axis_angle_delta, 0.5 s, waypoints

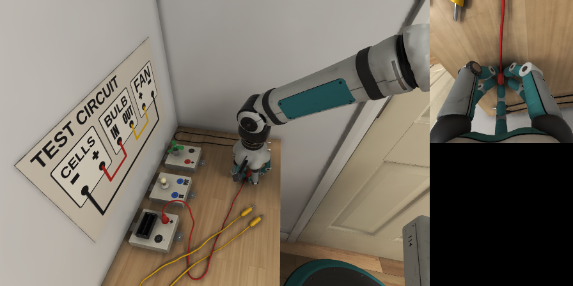R 573 -98 877, 0 -10 -100, 59 -80 8, 29, tips 0 -22 145, 20 -6 145, 13 17 145, -14 18 145, -20 -7 145. Camera 464 326 1452, 33 -61 -72, -88 -47 -1

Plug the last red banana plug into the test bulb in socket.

position: -0.1 0.0 -0.5; rotation: -1.00 0.02 0.02 2.1; gripper: 0.4; thumb: 0.0 0.6 -0.2; index: -0.9 0.2 -0.3; middle: -0.4 -0.6 -0.3; ring: 0.6 -0.7 -0.4; little: 0.7 0.2 -0.3
